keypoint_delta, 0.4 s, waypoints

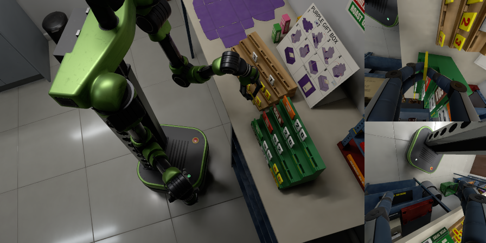R -162 1285 313, -8 87 49, -37 -48 79, 126, tips 0 -75 146, 12 74 147, -12 74 147. L 147 1175 694, 14 95 -27, 94 -4 35, 1, tips 0 9 145, 12 -9 146, -12 -9 146. Base. Camera 2210, -13 89 44, 99 15 0

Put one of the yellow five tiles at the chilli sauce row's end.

R500500500m500500500 L536506341489497486497496490t500488494i500511496m500510496 B500500500
